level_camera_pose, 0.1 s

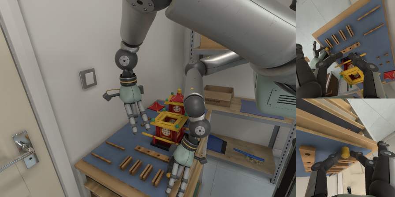R 65 522 446, -45 89 -8, 3 -8 -100, 18, tips 0 -19 144, 23 85 142, 0 16 146, -23 82 143. L -77 306 523, 0 100 0, -42 0 91, 13, tips 0 16 145, 23 -102 129, 0 -15 147, -23 -102 129. Base. Camera 556, -2 39 92, 100 5 0
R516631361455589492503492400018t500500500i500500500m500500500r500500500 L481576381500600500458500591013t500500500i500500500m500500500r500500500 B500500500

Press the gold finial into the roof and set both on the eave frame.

R516631361455589492503492400003t500516494i500497501m500477489r500496501 L481576381500600500458500591014
